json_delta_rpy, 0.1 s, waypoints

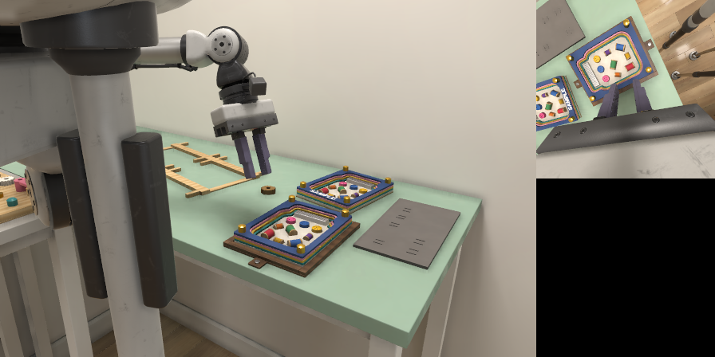R 481 -186 124, -23 -31 -92, -81 58 0, 26. Base. Camera -205 -377 371, 91 23 -35, 25 -97 1

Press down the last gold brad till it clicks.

{"done": true}
